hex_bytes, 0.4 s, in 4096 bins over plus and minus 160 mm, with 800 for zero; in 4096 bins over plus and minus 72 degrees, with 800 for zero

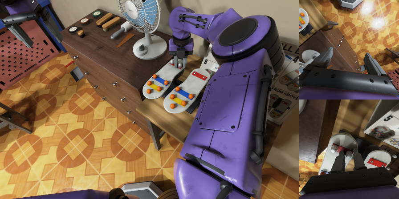R 76 514 528, 0 100 1, 99 0 -12, 28. L -383 264 442, 0 100 0, -100 0 -10, 94. Base. Camera 681, -10 83 55, 99 13 0

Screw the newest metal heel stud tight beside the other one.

8018028067FE7FF7F9FFF800800800800800800000800800800
